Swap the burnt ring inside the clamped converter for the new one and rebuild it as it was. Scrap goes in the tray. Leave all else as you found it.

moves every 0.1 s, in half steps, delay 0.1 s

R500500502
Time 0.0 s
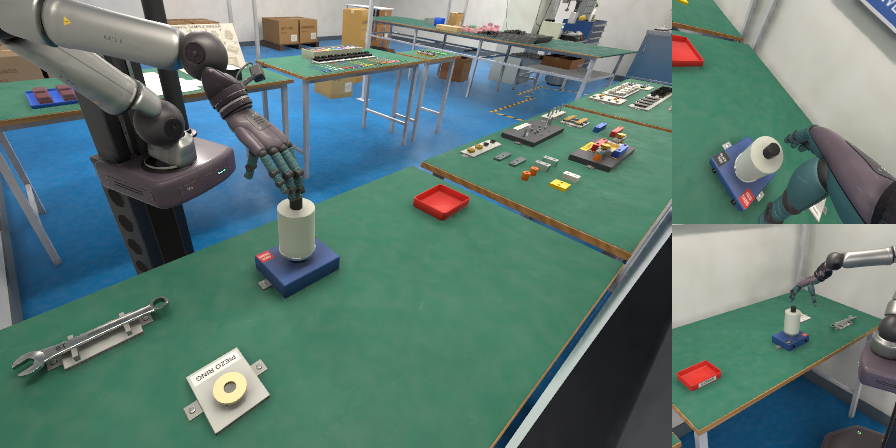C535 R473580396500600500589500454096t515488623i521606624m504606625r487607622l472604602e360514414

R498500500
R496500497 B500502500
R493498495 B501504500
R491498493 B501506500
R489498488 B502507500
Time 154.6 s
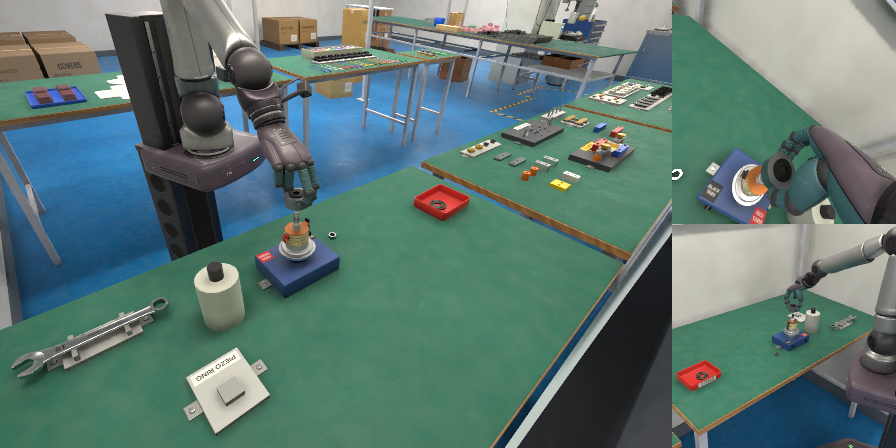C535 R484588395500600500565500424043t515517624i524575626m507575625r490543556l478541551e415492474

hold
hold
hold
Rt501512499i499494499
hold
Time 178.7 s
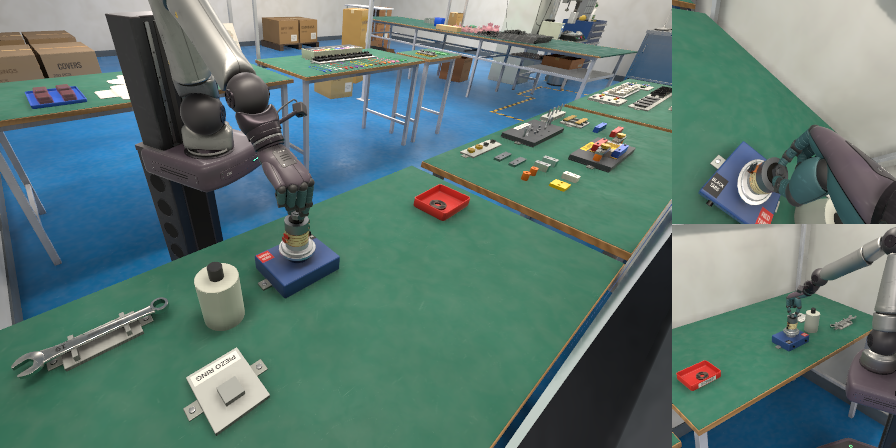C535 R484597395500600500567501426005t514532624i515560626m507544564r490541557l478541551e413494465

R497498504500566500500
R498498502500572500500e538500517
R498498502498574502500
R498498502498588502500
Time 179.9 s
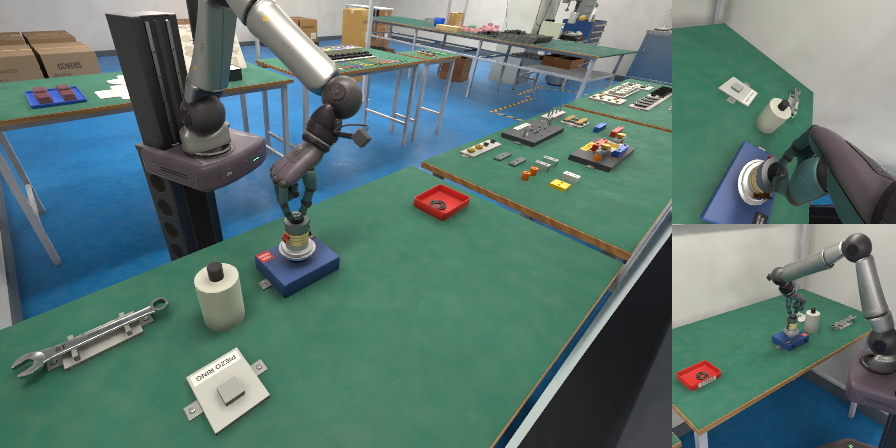C535 R484597395500600500412500452006t514532624i515560626m507545563r490542556l478542551e446503460

R500498502502538500500t504517494r500501499
hold
R500498502500504500500
hold
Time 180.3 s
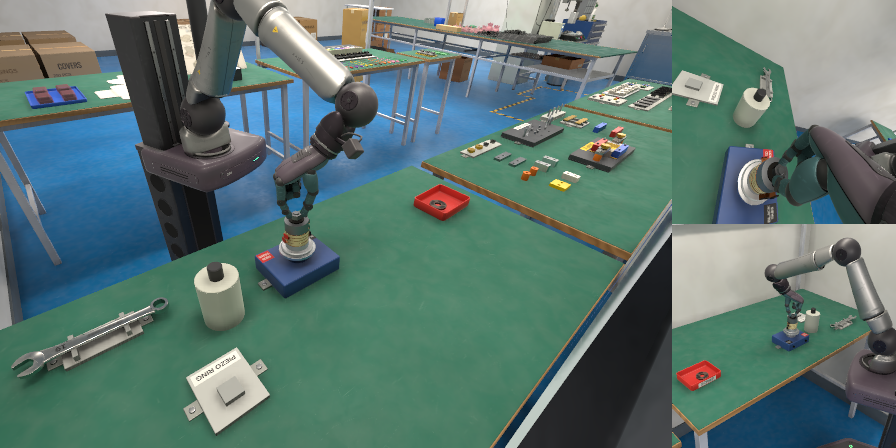C535 R484597395500600500402500481006t515532624i515561626m507545563r490543556l478542551e451507456

hold
Rt502512496i502486495
Rt501504499i501495499
Rt500499500i500501500
R500498502500494500500t500497500i500503500
R498498502500474500500t500495500i499504499
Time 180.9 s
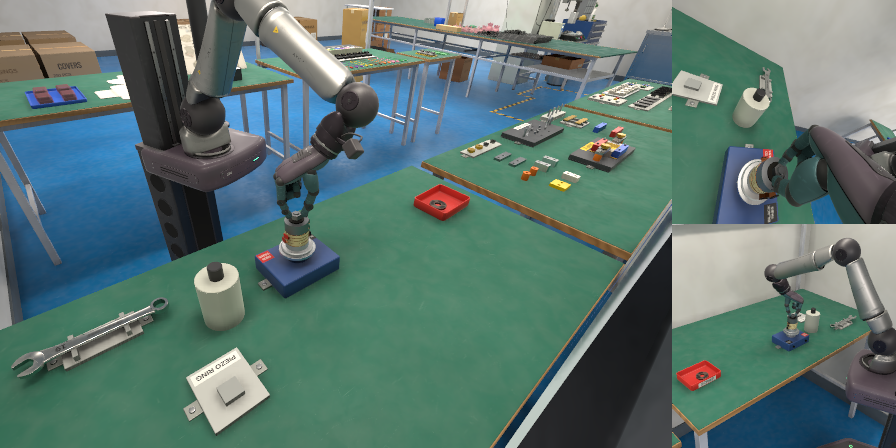C535 R484597395500600500402500481007t515531624i515562626m507545563r490543556l478542551e451507456

R498500502500446500500t500493500i499507499m500499505r500498504l500499504
R496498499500412500500t500496500i500505499m500499504r500499503l500499503e447462533
R496498499500384500500i500503500m500499508r500498507l501498506
R498498502500366500500m500500504r500499504l500500503
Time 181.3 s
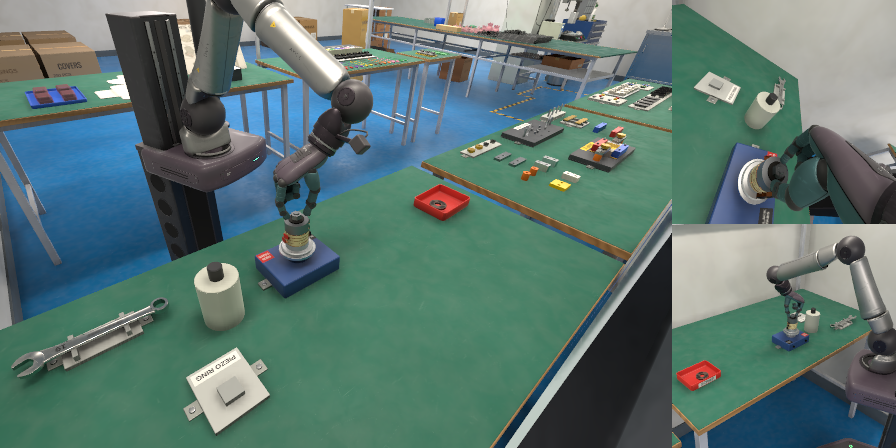C535 R484597395500600500410500456016t515525624i515569625m507544566r490541558l478541553e447504459

R499498504500358500500i500499500l500500503
R499498504498356500500m499500502r500500502l500500502
R498498502498360498500i500499500r500500502
R498498502498380498500m500500502r500500502
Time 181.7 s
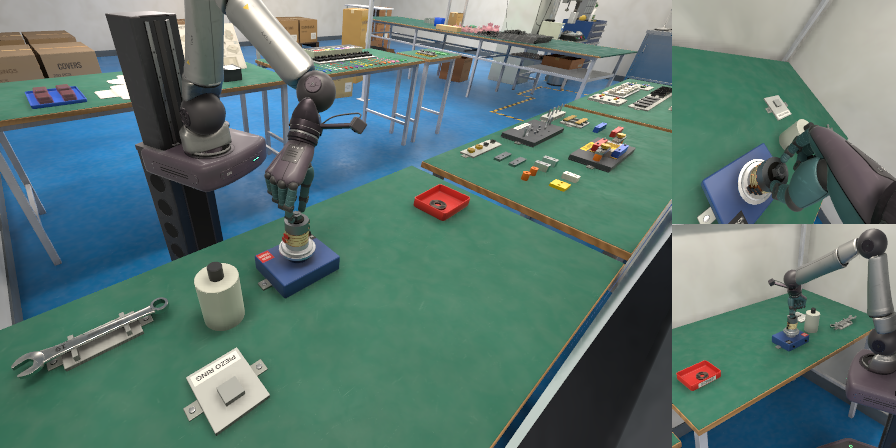C535 R484597395499600501470500405016t515525624i515569625m507544570r490540563l478540557e432496468

R498498502498404498500m500500502r500500502l501500501
R498498500498422498500m500500502r500500502
R498498500500430498500m500500502
R496498497498432500500l500499501
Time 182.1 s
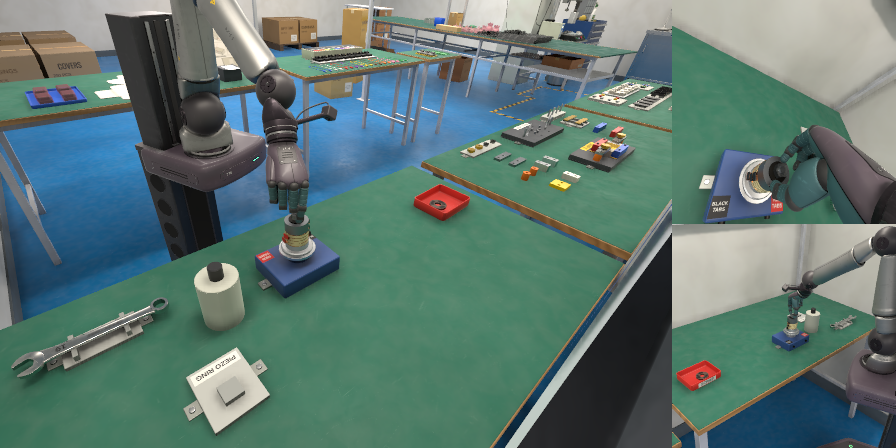C535 R484597395499600500532501405016t515525624i515569625m506543573r490540565l479540559e422493472

R496498497498434500500
R496500497498436500500e437510447
R498498498500436500500
R498498498500428500500
